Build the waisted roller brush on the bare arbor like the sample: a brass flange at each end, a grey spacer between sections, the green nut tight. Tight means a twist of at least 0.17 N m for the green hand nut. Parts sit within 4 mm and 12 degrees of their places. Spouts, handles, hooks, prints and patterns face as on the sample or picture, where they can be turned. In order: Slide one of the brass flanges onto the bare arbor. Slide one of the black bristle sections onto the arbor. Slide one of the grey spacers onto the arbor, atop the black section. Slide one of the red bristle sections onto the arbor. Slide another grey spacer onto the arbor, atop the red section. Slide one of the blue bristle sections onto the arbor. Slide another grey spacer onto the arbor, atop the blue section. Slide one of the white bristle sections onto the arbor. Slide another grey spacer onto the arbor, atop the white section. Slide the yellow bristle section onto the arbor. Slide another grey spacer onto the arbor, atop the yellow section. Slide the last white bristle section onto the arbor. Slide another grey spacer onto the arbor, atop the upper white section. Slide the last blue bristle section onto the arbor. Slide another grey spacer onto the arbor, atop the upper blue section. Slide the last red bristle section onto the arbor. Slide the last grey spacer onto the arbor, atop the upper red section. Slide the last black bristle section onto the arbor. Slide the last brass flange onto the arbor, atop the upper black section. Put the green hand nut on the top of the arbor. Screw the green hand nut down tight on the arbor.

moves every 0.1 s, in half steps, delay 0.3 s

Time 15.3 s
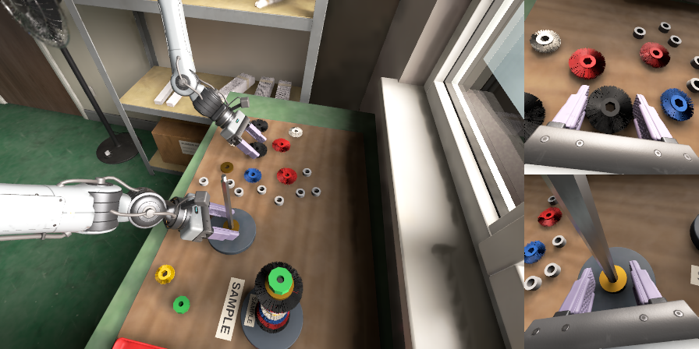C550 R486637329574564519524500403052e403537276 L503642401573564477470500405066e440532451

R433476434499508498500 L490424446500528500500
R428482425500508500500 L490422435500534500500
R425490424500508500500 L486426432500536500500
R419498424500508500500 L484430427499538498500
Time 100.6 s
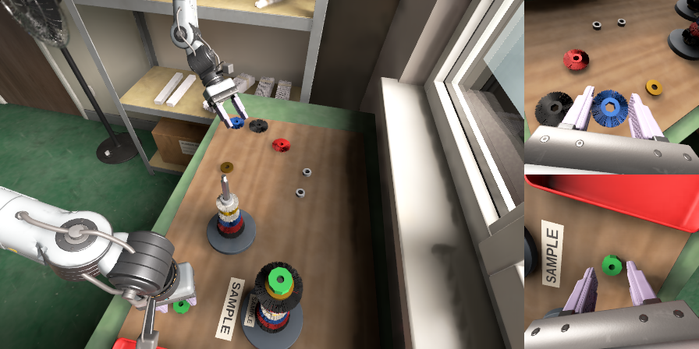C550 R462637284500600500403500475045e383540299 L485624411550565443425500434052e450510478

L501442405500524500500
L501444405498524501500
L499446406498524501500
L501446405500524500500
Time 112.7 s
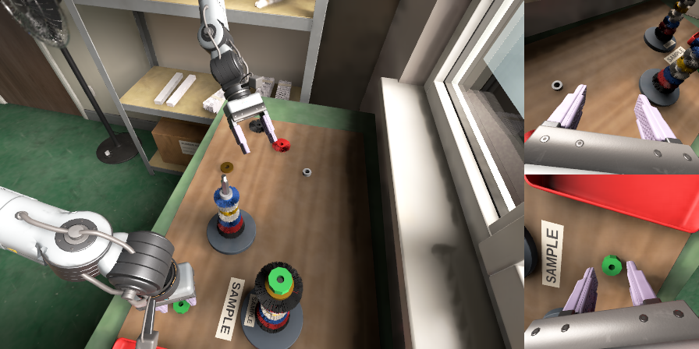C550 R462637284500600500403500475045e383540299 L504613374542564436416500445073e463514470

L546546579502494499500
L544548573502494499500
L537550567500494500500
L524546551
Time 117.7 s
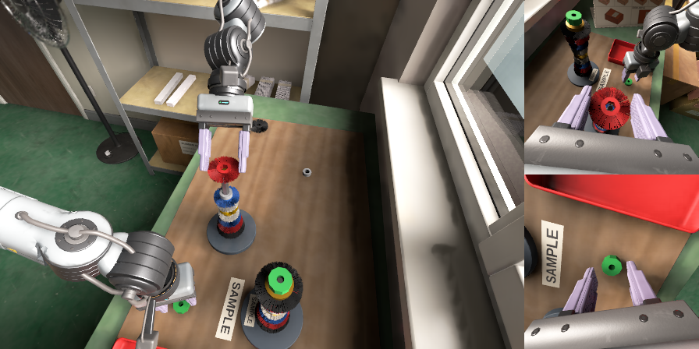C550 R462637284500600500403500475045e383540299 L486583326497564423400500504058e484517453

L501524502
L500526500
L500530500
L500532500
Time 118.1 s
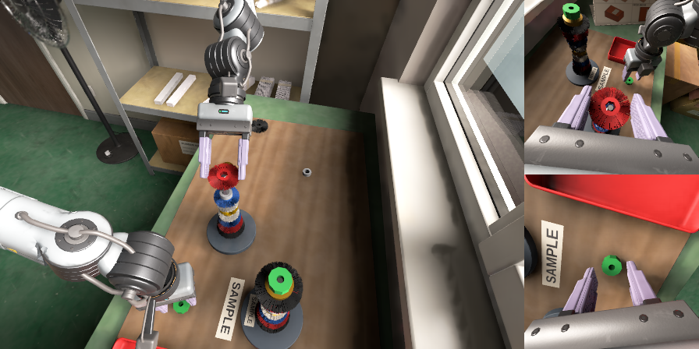C550 R462637284500600500403500475045e383540299 L485587325497564423400500504058e483518451

L500534500
L500534500500500500514
L500524500
L500512500
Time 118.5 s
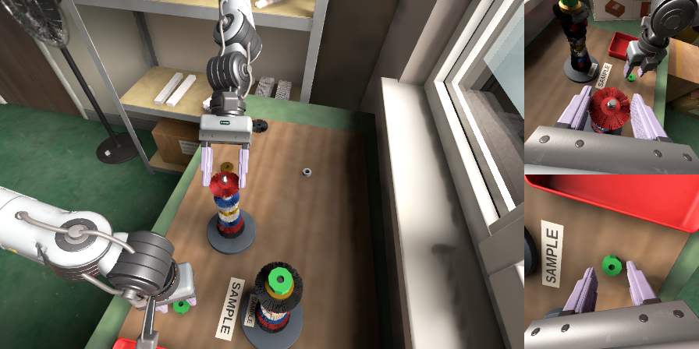C550 R462637284500600500403500475045e383540299 L485594325497564423400500504058e482520449

hold
hold
hold
hold
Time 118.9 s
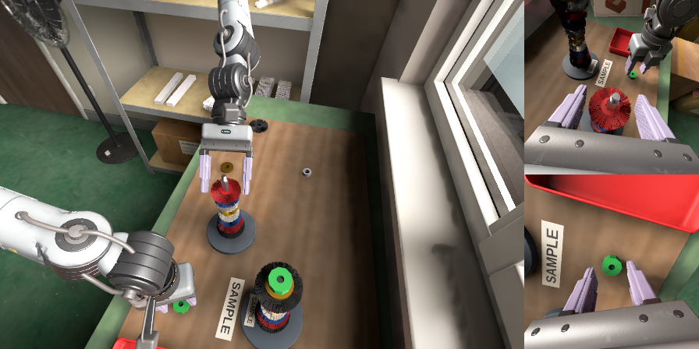C550 R462637284500600500403500475045e383540299 L485599325497564423400500504072e481522447

hold
L504494520
L511490543501500502466
L528494566503496501500
L546502572500490500500
L560518571500484500500
L571530565500480500500
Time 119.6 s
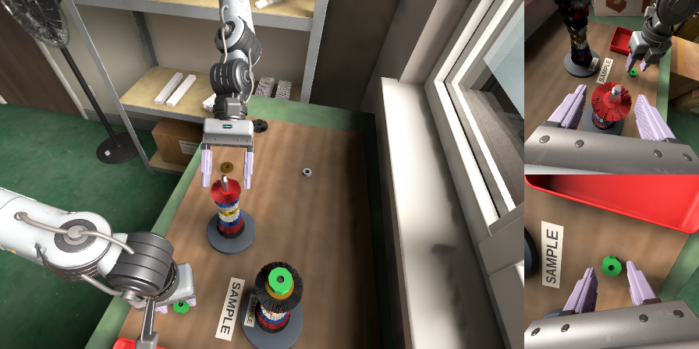C550 R462637284500600500403500475045e383540299 L486597330497564423400500504072e481520451

L574538557500480500500
L576544556500480500500
L575546554499478498500
L572548553500478500500
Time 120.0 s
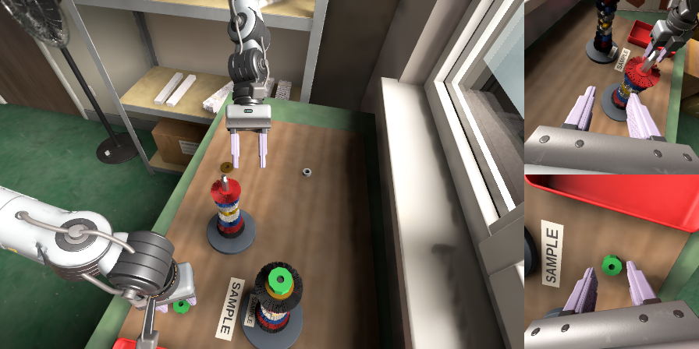C550 R462637284500600501403500475045e383540299 L499601345505565424400500493040e480514460

L572552551500478500500
L574552551502478499500
L569554550502478499500
L570556552501478497500
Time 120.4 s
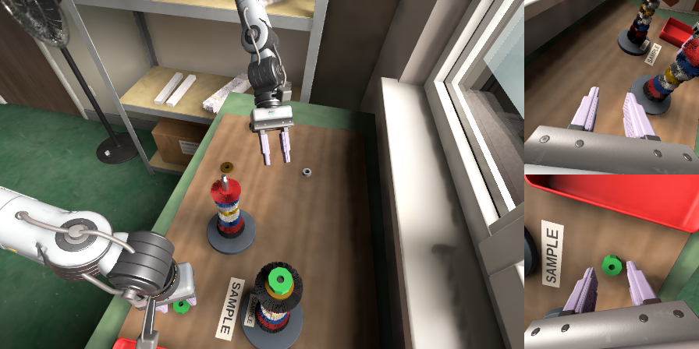C550 R462637284500600500403500475045e383540299 L515611357517564425403499478038e479515460

L565560550500480500500
L557558546500482500500
L541550533500488500500
L521540522502494499500
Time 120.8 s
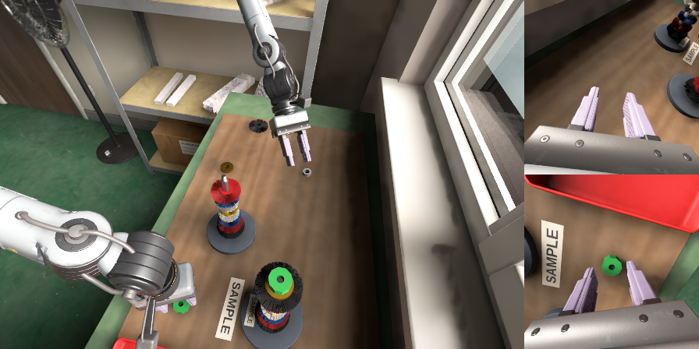C550 R462637284500600500403500475045e383540299 L531623368529564429408500462038e478519455

L508522510
hold
hold
hold
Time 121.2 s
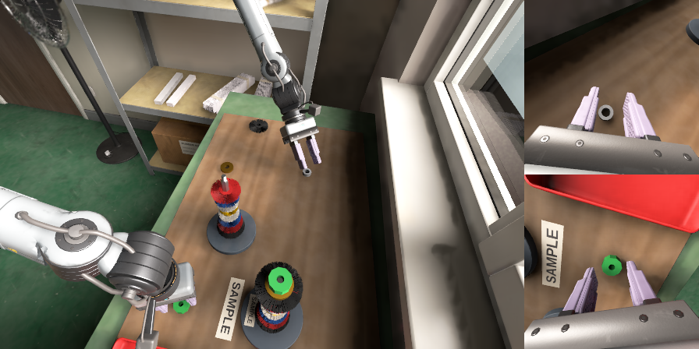C550 R462637284500600500403500475045e383540299 L540634376535564432411500454038e478525445

L500514500
L500528500
L500532496
L501530497500500500477
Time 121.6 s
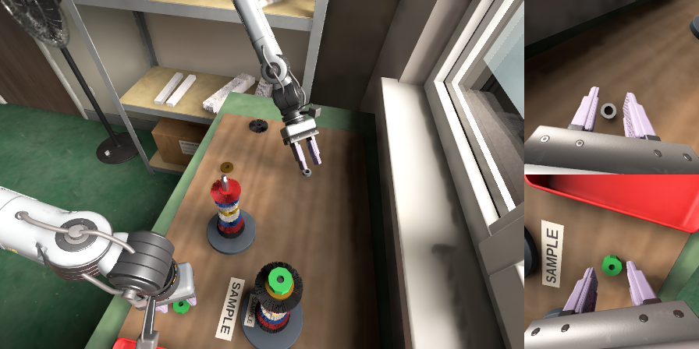C550 R462637284500600500403500475045e383540299 L540635376536565433411500453038e478525444

L500522500
hold
L501502502
hold
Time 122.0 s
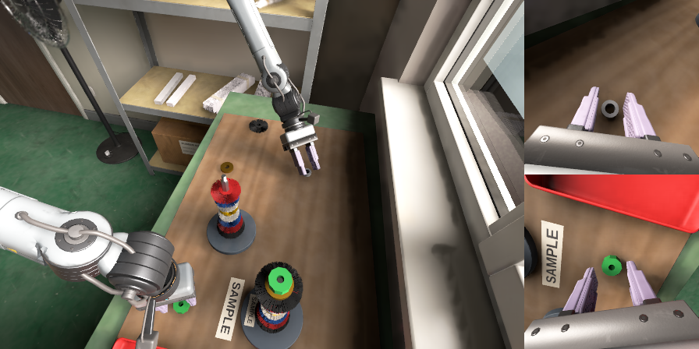C550 R462637284500600500403500475045e383540299 L541641376536564432411500454038e478528434

hold
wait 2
L496480495
L489458489
L478438483
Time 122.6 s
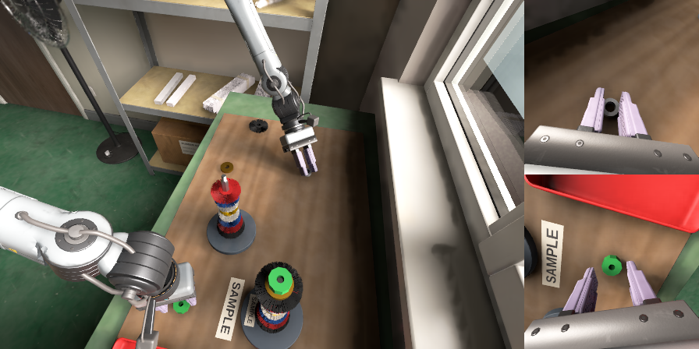C550 R462637284500600500403500475045e383540299 L541642376536565433411500453024e479529432

L464426469498500501500e480474581
L455424457
L451426453
L450426449
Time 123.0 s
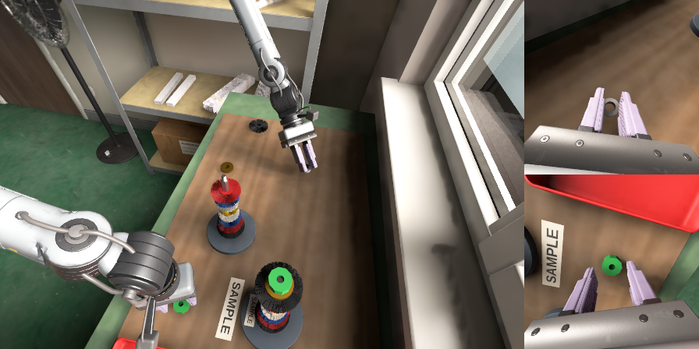C550 R462637284500600501403500475045e383540299 L538634374536565433412501453024e478525445

L447428448
L445432448
L443434447
L443436447
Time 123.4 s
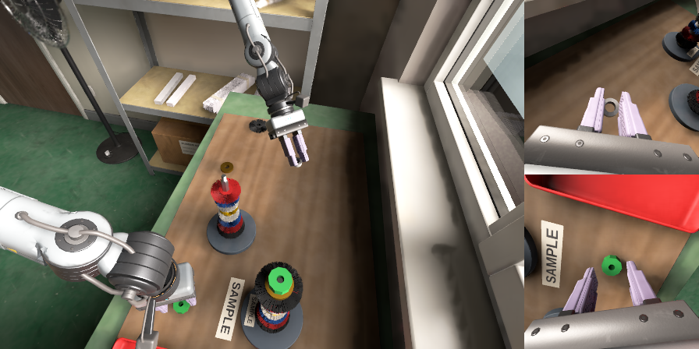C550 R462637284500600501403500475045e383540299 L528617364536565433412500453024e474520458

L445438447
L442440445
L441442444
L439444442
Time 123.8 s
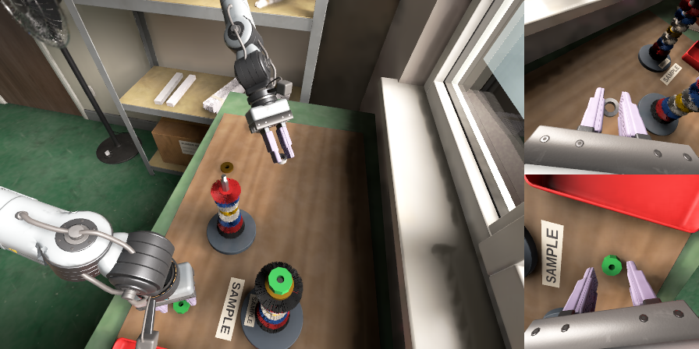C550 R462637284500600500403500475045e383540299 L515603353536565433412500453024e472518462

L439448442
L435458439
L438470441
L449482451
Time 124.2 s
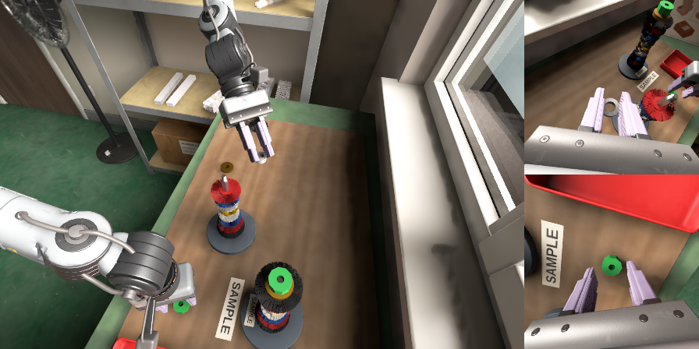C550 R462637284500600500403500475045e383540299 L502590341536565432412500453024e469520461

L463494465
L481500484
L494502496
hold
